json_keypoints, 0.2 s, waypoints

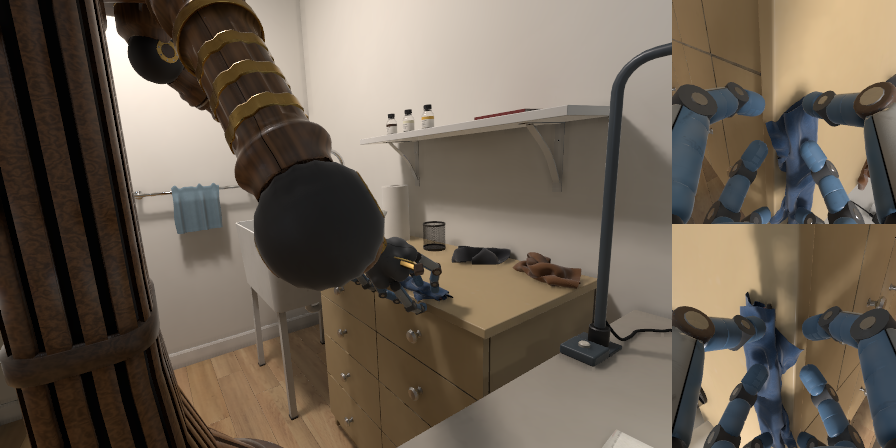R 547 -194 165, 66 -2 -75, -51 72 -47, 54, tips 0 -37 179, 37 0 179, 0 37 179, -37 0 179. L 547 -21 166, 66 1 -75, 52 71 47, 55, tips 0 37 179, 37 0 179, 0 -37 179, -38 0 179. Base. Camera 0 -781 494, 48 86 -18, 86 -50 -7
{"right": {"points": [467.6, -192.1, 255.3, 566.2, -220.8, 182.9, 528.0, -167.3, 148.0], "thumb": [0.0, -36.9, 178.9], "index": [37.0, 0.0, 178.9], "middle": [0.0, 37.1, 178.8], "ring": [-36.8, -0.4, 179.1]}, "left": {"points": [468.1, -22.4, 256.2, 567.0, 5.4, 183.8, 527.8, -48.2, 148.6], "thumb": [0.0, 37.4, 179.0], "index": [37.4, -0.4, 179.0], "middle": [0.3, -37.3, 179.1], "ring": [-37.6, 0.0, 178.8]}, "base": [0.0, 0.0, 0.000]}

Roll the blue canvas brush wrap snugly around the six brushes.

{"right": {"points": [473.9, -194.0, 264.8, 564.5, -217.8, 183.6, 530.6, -173.0, 156.5], "thumb": [0.0, -28.4, 178.9], "index": [28.5, 0.0, 178.9], "middle": [0.0, 29.1, 178.8], "ring": [-27.8, -0.4, 179.1]}, "left": {"points": [474.1, -23.2, 265.0, 565.1, -0.4, 184.0, 530.9, -44.4, 156.9], "thumb": [0.0, 28.4, 179.0], "index": [28.4, -0.4, 179.0], "middle": [0.3, -28.3, 179.1], "ring": [-29.1, 0.0, 178.8]}}
